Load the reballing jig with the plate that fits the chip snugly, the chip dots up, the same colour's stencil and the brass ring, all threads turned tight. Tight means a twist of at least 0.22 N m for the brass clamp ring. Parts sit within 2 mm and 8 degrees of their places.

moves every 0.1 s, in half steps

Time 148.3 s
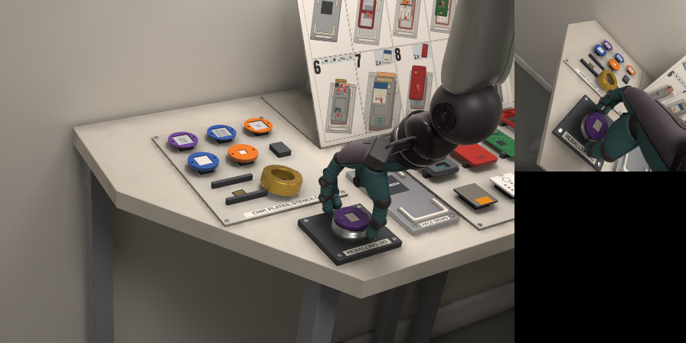C531 R546642461500600502437499577058t515510624i524583626m507583626r490540561l478540555e568503444

R503488501502500503500r500500504l500500503
R503476498507500507500t500501500l500500502
R505468497515500517500r500500502
R507466496519500523500l501500501
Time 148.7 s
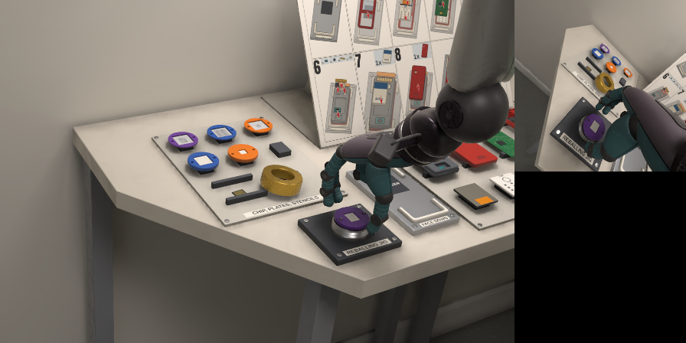C531 R546639461496600505437494577057t515511624i524583626m507583626r490540565l478540558e569502443

R507466496524500527500l501500501
R507468496525500529500
R506468494526500531500l500499501
R507470496525500529500
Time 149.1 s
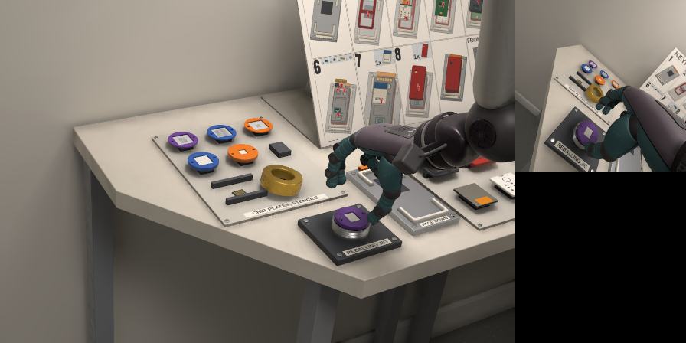C531 R546633461481596519439473575057t515511624i524583626m507583626r490540566l479539559e568505446

R507478496518500522500
hold
hold
hold
